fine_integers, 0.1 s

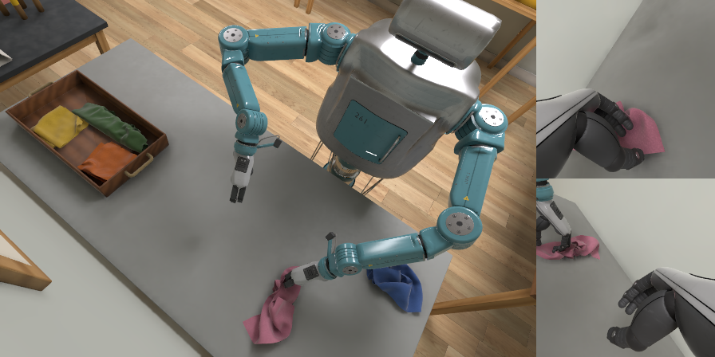R 538 -210 980, 11 4 -99, 92 36 12, 32, tips 15 23 124, 21 71 125, 4 71 125. L 601 83 817, 0 0 -100, -82 57 0, 31, tips 15 -24 125, 21 -70 125, 4 -69 125. Base. Camera 859 8 1792, -45 -19 -87, -58 80 12
53769,-21020,98020,17322,25372,1492,3209,1487,2349,12419,2116,7059,12517,421,7057,12535,60068,8301,81657,-14499,27825,-33,3087,1477,-2350,12460,2097,-6961,12550,405,-6912,12518,0,0,0

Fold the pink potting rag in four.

53778,-21018,98013,17323,25373,1491,3233,1500,2324,12422,2113,7065,12515,424,7063,12532,60066,8302,81357,-14503,27834,-15,3136,1467,-2365,12458,2100,-6957,12552,404,-7022,12528,3,2,-1
